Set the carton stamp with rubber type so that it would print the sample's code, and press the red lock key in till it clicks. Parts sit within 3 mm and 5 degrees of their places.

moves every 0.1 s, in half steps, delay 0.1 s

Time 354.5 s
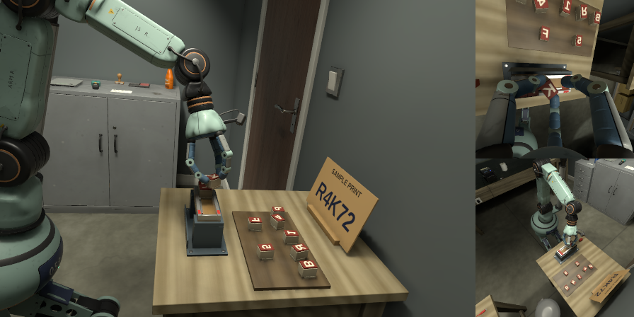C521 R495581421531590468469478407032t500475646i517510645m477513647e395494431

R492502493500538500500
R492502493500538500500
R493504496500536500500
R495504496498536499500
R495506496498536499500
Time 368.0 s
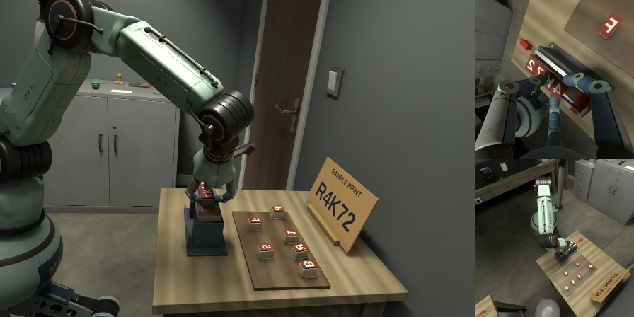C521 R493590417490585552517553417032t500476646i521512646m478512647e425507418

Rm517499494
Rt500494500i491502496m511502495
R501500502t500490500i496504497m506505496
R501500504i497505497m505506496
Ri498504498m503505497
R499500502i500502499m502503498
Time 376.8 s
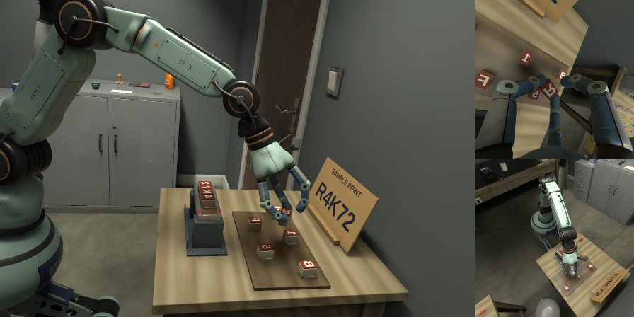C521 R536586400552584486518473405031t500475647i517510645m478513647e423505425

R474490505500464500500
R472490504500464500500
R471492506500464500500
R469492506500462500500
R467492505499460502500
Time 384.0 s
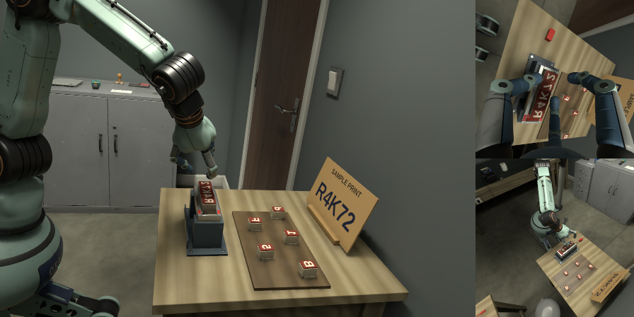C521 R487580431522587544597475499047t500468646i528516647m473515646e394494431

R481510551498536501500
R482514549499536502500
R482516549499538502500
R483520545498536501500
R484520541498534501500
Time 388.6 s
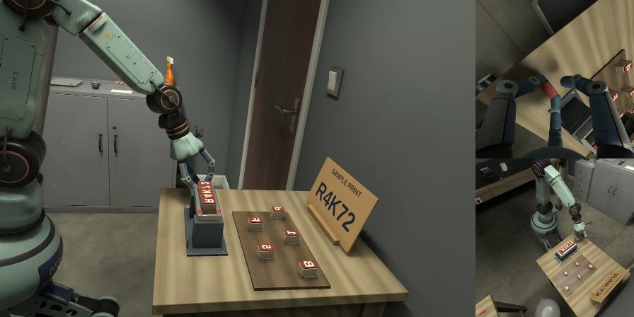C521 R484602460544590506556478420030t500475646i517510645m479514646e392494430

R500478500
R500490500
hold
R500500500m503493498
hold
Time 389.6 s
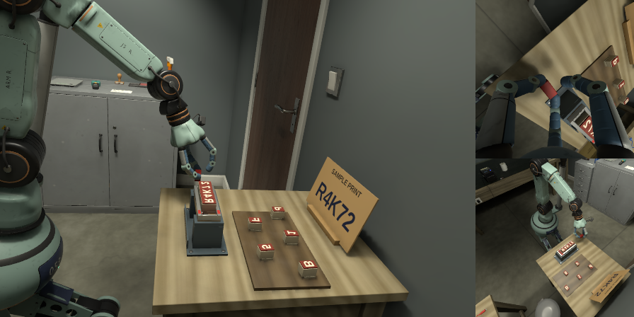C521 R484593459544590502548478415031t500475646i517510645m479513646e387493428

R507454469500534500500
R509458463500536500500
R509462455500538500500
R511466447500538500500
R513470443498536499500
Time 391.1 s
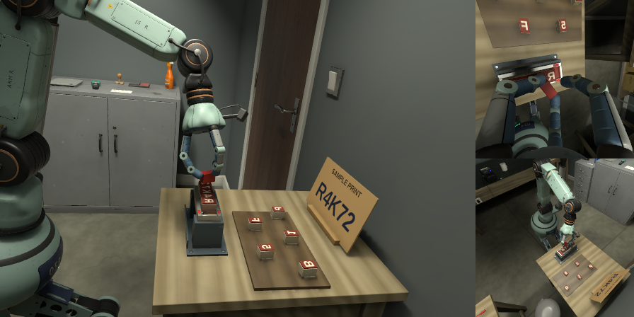C521 R494577411523590463449478417031t500475646i517510645m479513646e396495431

R511514455500536500500
R509518463498536499500
R508520471498534499500
R506524481498526499500
R503524488500516500500
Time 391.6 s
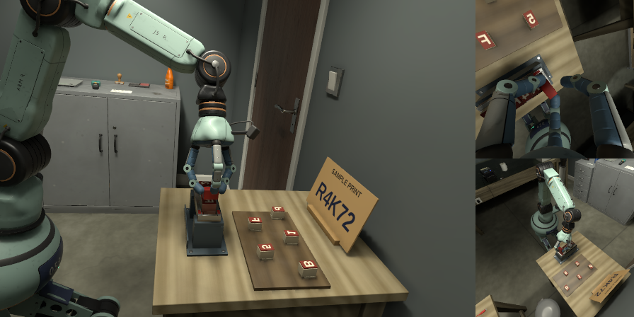C521 R496582402510590457426478437031t500475646i517510645m479513646e407498431

R502514494
R501506498500502500500
hold
hold
R501508496
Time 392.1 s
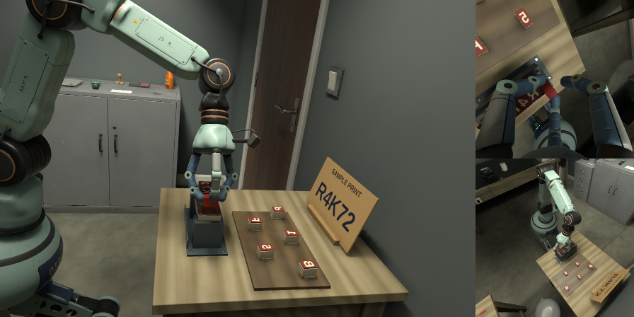C521 R496584401508590457424478439031t500475646i517510645m479513646e409498431

R500516492
R501518498
R498516506
R498514506
R499512504
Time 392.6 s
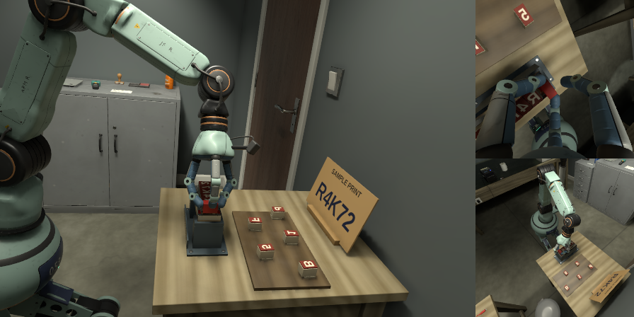C521 R496588401508590457424478439031t500475646i517510645m479513646e410499431

R499510502
R500510500
R500514500
R500514500
R500508500
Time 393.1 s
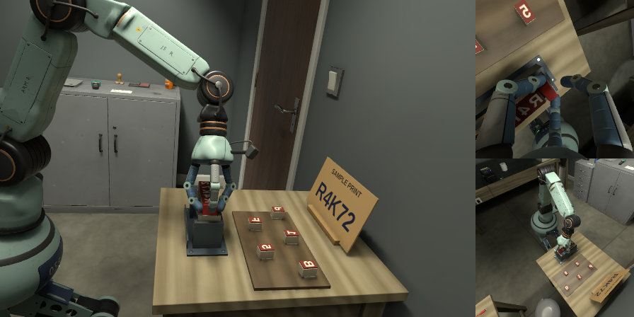C521 R496591402508590457424478439030t500475646i517510645m479513646e411499431

hold
hold
R501500496512500503500
R500494494524500505500
R500492494527500506500
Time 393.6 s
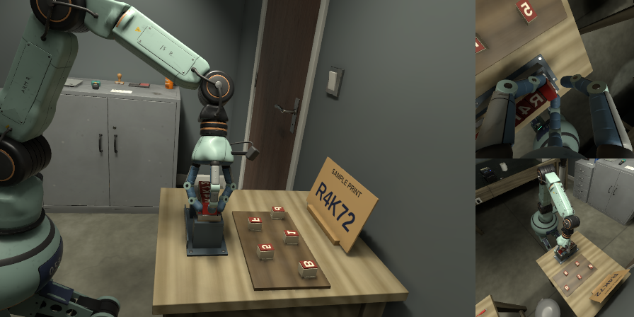C521 R496590401507593465424482437030t500475646i517510645m479513646e411499430

R501492498526498505500
R501496502518500503500
R499500504
R499502504
hold
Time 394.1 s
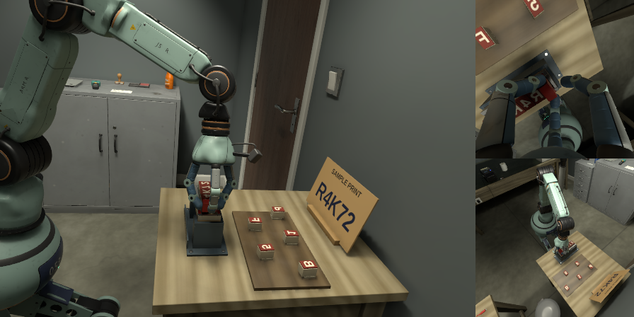C521 R496590402504597477424488436031t500475646i517510645m478513646e412500428

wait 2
R502500501
R502502501
R502506501
R500508500
R500506500
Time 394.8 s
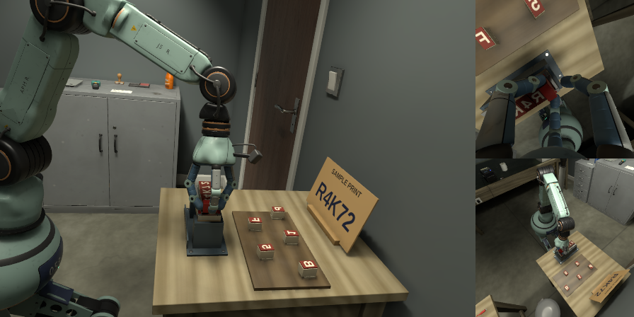C521 R496591402504597477424488436031t500475646i517510645m478513646e412500428

R501506498
hold
hold
hold
Rt500502499m502497499
Rt500501500m501500500
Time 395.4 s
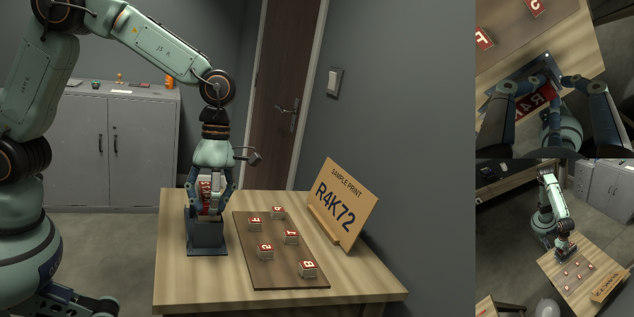C521 R496592402504597477424488436031t500475646i517510645m478513646e413500428

Rt500498500i502501500m498501500
Rt500496500i504502500m496502500
Rt500491500i509506501m493503500
Rt500490500i510506501m492503500
Ri508505501
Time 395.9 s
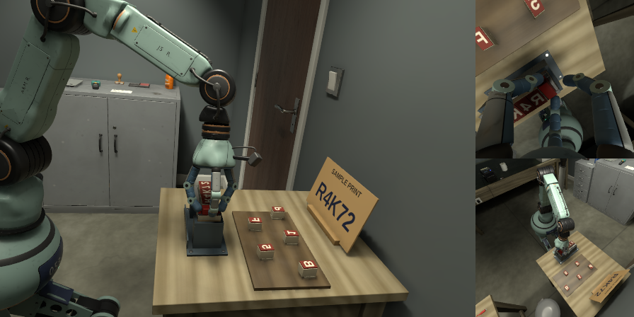C521 R496592402504597477424488436046t500467646i524514645m473516646e413500428

Rt500499500i505503501m494502500
hold
Rm496501501
Rm500500501
Rm502499500
Rm503499500
R500496500
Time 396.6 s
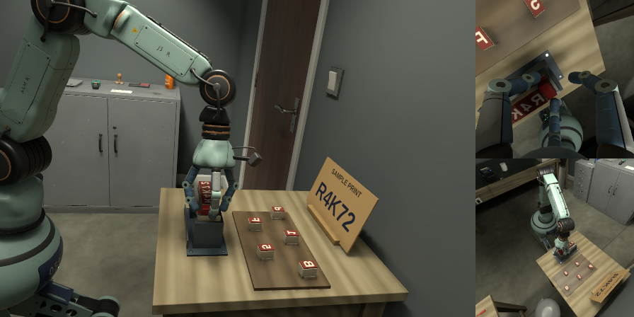C521 R496592402504597477424488436052t500466646i529517646m469517646e413500428

R499488502
R500482500t500504500i496498500m504498500
R500478500
R500480500i496498500m504498500
R500488500504498501500t500504500i496498500m504498500
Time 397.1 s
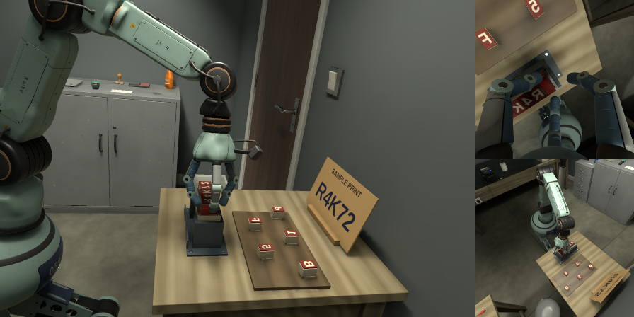C521 R496587402504597477424488436044t500470646i525515646m474515647e411499428

R500492500506498502500i496498500m504498500
R500494500506500502500t500504500i496498500m504497500
R500494500508500500500t500504500i496498500m504497500
R500496500508500500500i496498500m504497500
R499496502508500502500t500504500i496497500m504498500
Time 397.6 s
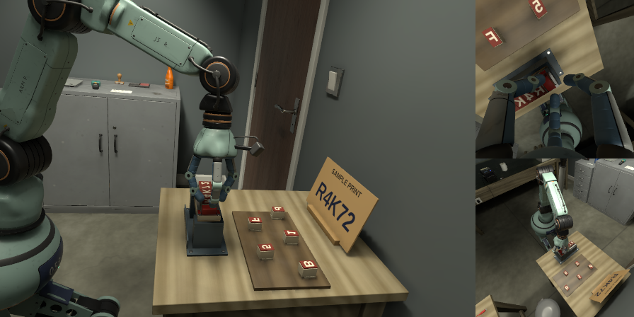C521 R496585402504599484425492434032t500475646i520512646m479512647e411499428

R499498502510500503500t500504500i496497500m504498500
R499498502510500501500i496497500m504498500
R499500502510500503500t500504500i496498500m504498500
R499502502508500502500t500504501i496498500m504498500
R501504502508500502500i496498500m504497500
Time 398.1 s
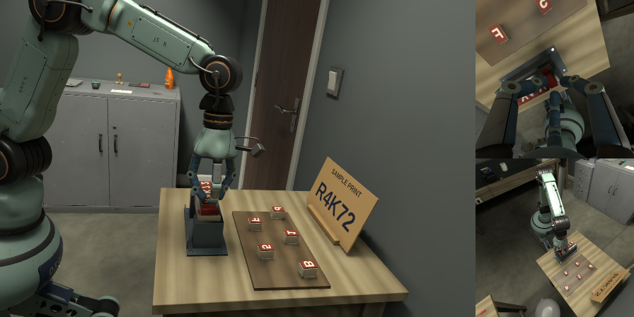C521 R496585403502600492425496434020t500481646i514509646m485509647e413500427

R499504502508498502500t500504500i496498500m504497500
R500504500508498500500t500505500i496497500m505497500
R500504500508500500500t500505500i496497500m505498500
R500504500506500502500t500505500i496497500m505498500
R500504500504500501500t500505500i495498500m505497500
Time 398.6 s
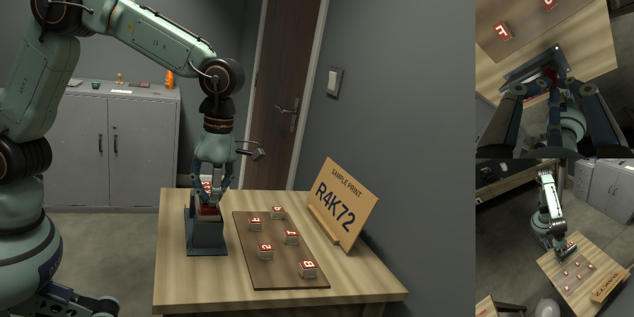C521 R496586403500600499426500433006t500488647i509505647m491505647e414501426

Rt500505500i495498500m505497500
Rt500505500i496498500
Rt500505499m504498499
Rt500505498i493496496m507496496
R500504500m508495496
R499510498t500505498i493496496
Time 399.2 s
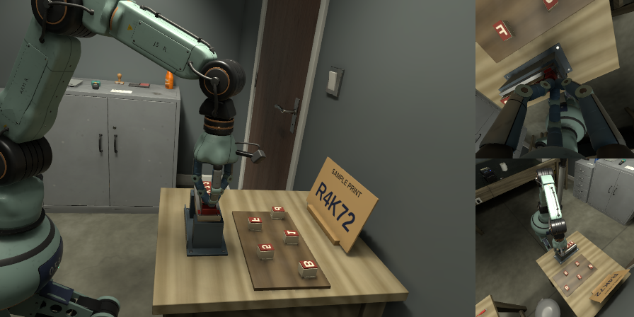C521 R496587403500600500426500433000t500492647i506504648m494504648e415501426

R499512498
R498510499m507496496
R500510500
R500510500
R500512500
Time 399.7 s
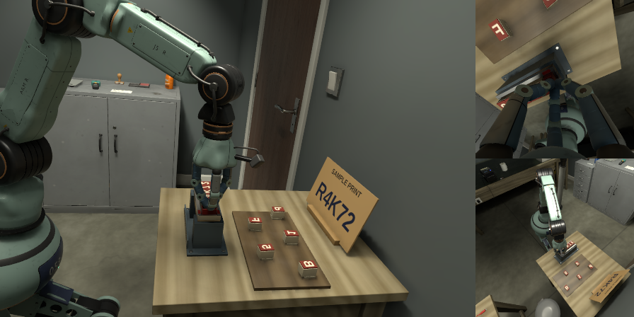C521 R495589403500600500426500433000t500492648i506503648m494503648e415501425

R500518500t500510494i487493492m513493492
R502522501t500520487i474485480m526485480
R502526501t500529478i464480465m535479465
R502530499t500529479i463479464m536479465
R503534497
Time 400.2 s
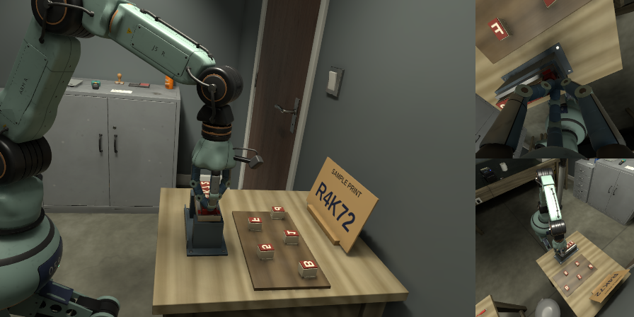C521 R495590404501600500426501433000t500494646i505503647m496503646e415501425

R505534497m535479466
hold
hold
R503522497t500523483i469482470m530482472
R502506499t500501495i491495489m508494491
R498486499t500477500i519512499m479511500
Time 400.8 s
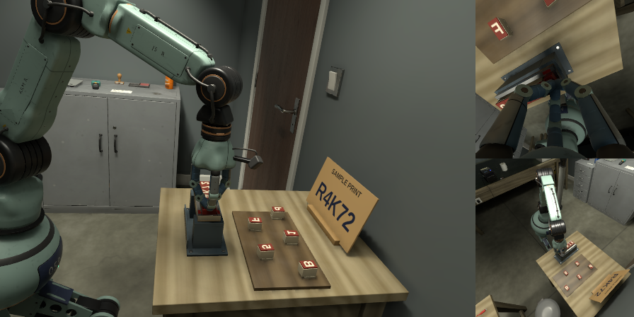C521 R495590403500600500426501433000t500494646i506503647m496503646e415501425

R491462502t500466501i530518500m469518501
R480442505498500493500
R469438506498500487500t500483501
R458438508496500478500
R449442510495500474500
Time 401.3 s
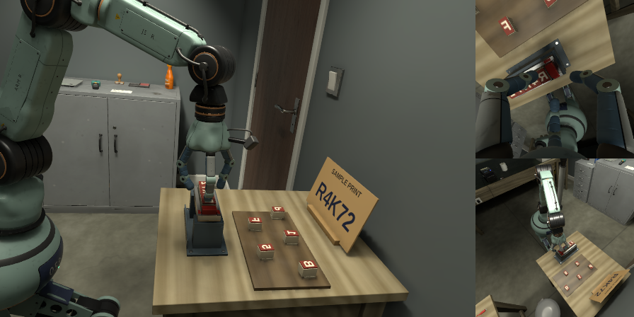C521 R490577404508600499426505433064t500460647i534519646m466520647e401496429

R440448514493500473500
R436456512493500473500
R440468512495500476500
R451478511496500478500
R473488507498500487500
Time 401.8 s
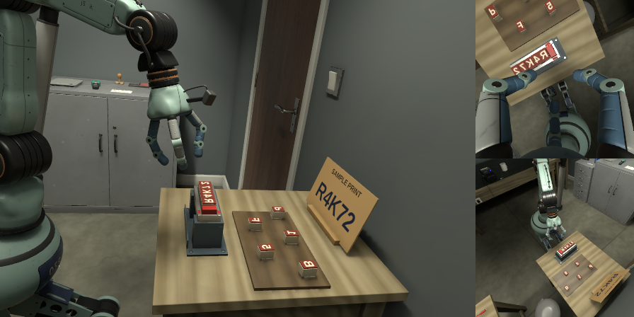C521 R475565407532594493429520432066t500459647i536520646m464521647e371493438

R491496502
hold
hold
hold
hold
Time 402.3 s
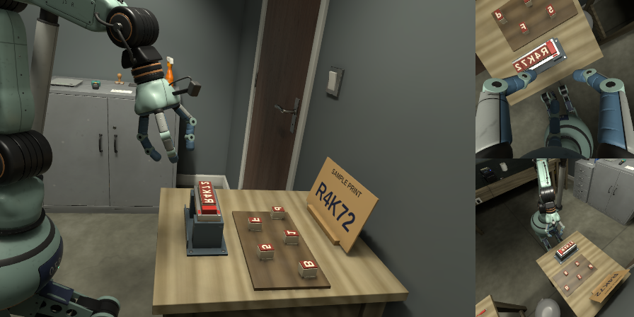C521 R473564408536593492430522432066t500459647i536520646m464521647e368493439

hold
hold
hold
hold
hold
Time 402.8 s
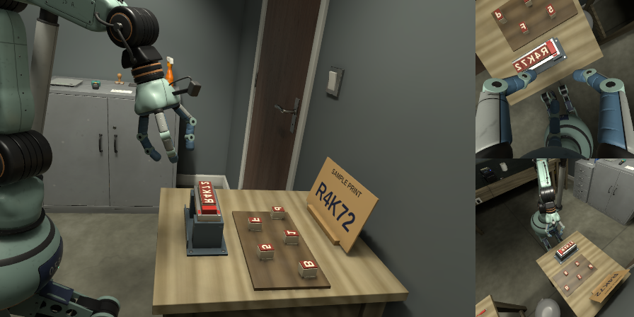C521 R473564408536593492430522432066t500459647i536520646m464521647e369493439

hold
hold
hold
hold
hold
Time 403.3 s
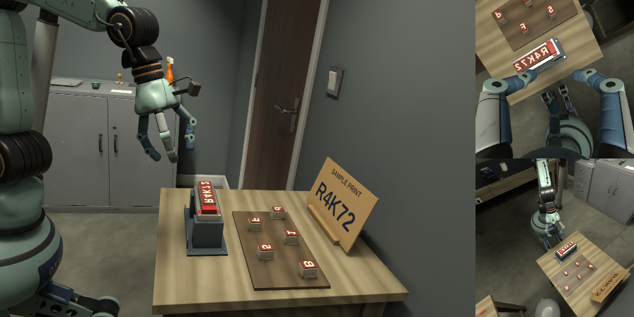C521 R473564408536593492430522432066t500459647i536520646m464521647e369493439

done
